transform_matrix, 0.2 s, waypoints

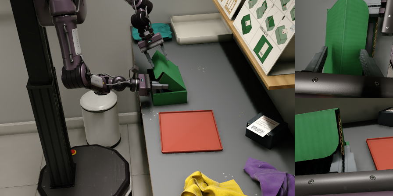R 452 -135 900, 99 -1 -13, -2 -100 -3, 2. L 440 -30 967, 37 -33 -87, -93 -3 -38, 62. Base. Camera 277 -1600 1870, 5 82 -57, 100 -9 -4
right matrix: 0.132 -0.018 0.991 0.452 -0.034 -0.999 -0.014 -0.135 0.991 -0.032 -0.132 0.900; gripper: 0.002
left matrix: -0.096 -0.925 0.366 0.440 -0.942 -0.034 -0.334 -0.030 0.322 -0.377 -0.868 0.967; gripper: 0.062
base: 0.000 0.000 0.000

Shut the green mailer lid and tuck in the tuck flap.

right matrix: 0.135 -0.020 0.991 0.452 -0.036 -0.999 -0.015 -0.135 0.990 -0.034 -0.136 0.901; gripper: 0.000
left matrix: -0.101 -0.925 0.365 0.449 -0.942 -0.029 -0.333 -0.028 0.319 -0.378 -0.869 0.957
